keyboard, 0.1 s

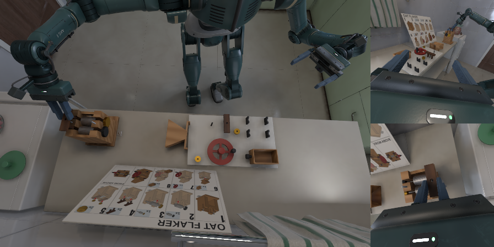R -424 547 193, -3 83 -56, -100 0 6, 23. L 422 548 349, -87 7 -48, -47 10 87, 110. Base. Camera 739, -2 96 29, 100 2 0

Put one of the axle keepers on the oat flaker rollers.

R> f2 x9
